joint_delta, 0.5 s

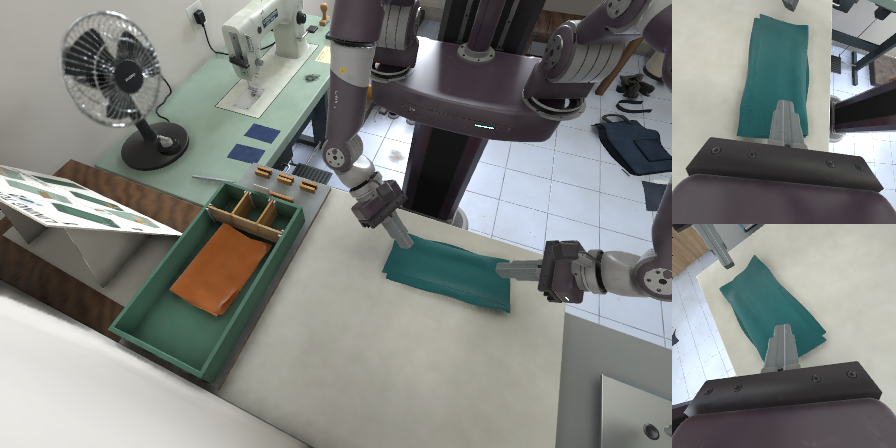R joints -3 19 51 89 -86 -44 -145, 458 -11 65, 25 71 -66, 90 -42 -10, 0. L joints 21 33 43 70 -137 -67 -139, 447 186 64, -8 -71 -70, -100 2 10, 0. Torso joints 702. Base. Camera 814 15 657, -49 -25 -84, -39 92 -4

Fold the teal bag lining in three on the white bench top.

R400457617491855559463500 L447646430386407406543500 B500500500
